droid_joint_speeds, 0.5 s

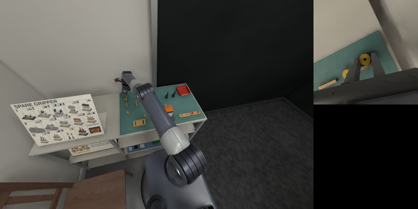R joints -17 85 16 17 70 -66, 729 283 25, 6 30 -95, 98 -19 1, 27. Torso joints 514. Base. Head -13 52. Camera 16 152 732, 60 -15 -79, -23 -97 1

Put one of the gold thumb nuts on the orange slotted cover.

[0.01, -0.12, 0.13, 0.00, 0.00, -0.01, 1.00, 0.000, 0.000, 0.000, 0.000, 0.00, 0.00]
